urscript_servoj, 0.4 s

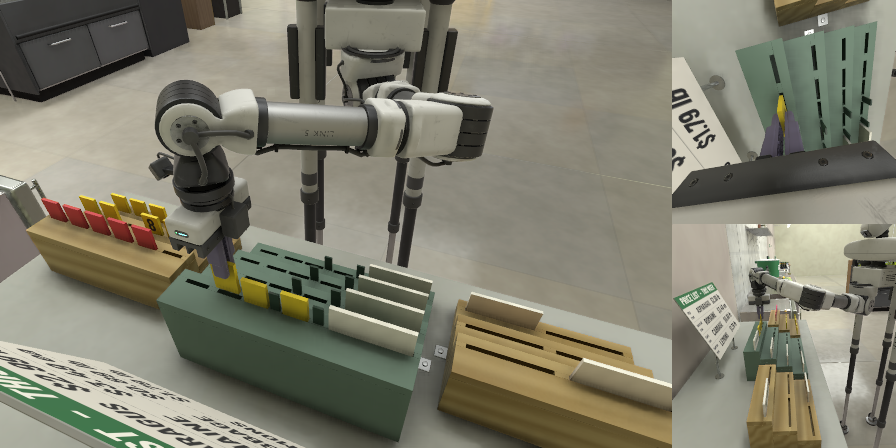R joints -24 103 79 92 76 100 38, 723 -211 216, 0 0 -100, -95 31 0, 5. Torso joints 649. Base. Camera 1110 -39 623, -77 -3 -64, -5 100 1
servoj([-0.4207, 1.8039, 1.3853, 1.6056, 1.3257, 1.7384, 0.6562])
rq_move(244)
set_torso([0.649])
set_base([0.000, 0.000, 0.0000])

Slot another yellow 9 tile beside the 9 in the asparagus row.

servoj([-0.4235, 1.7787, 1.4111, 1.6266, 1.3499, 1.7108, 0.6489])
rq_move(255)
set_base([0.000, 0.000, 0.0002])
